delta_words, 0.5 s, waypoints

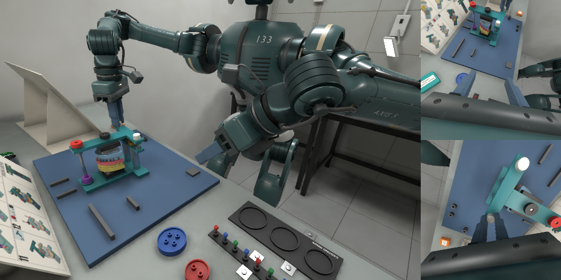R -265 245 584, 0 100 0, -8 0 -100, 17. L 14 207 361, -57 71 42, 60 0 80, 64. Base. Camera 1249, 1 46 89, 100 -3 0

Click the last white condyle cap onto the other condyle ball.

R down 3 tipaway 0 close 17 L right 0 B500500500
